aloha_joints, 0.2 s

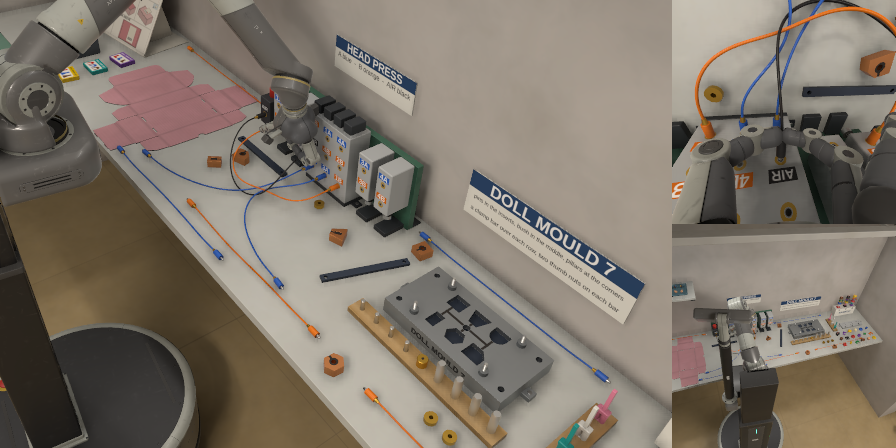R joints -16 52 -27 100 -103 -42 38, 673 9 101, 22 20 -95, -14 97 18, 0, tips 0 -13 159, 30 126 156, 0 7 162, -30 126 156. Torso joints 867. Base. Camera -28 -1224 1107, 42 62 -66, 86 -51 6
[-0.275, 0.912, -0.468, 1.746, -1.800, -0.728, 0.656, 0.00, 0.000, -0.013, 0.159, 0.030, 0.126, 0.156, 0.000, 0.007, 0.162, -0.030, 0.126, 0.156, 0.867, 0.000, 0.000, 0.000]

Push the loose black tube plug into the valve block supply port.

[-0.278, 0.900, -0.477, 1.741, -1.810, -0.739, 0.672, 0.00, 0.000, -0.001, 0.150, 0.030, 0.127, 0.155, 0.000, -0.014, 0.147, -0.030, 0.126, 0.156, 0.867, 0.000, 0.000, 0.000]
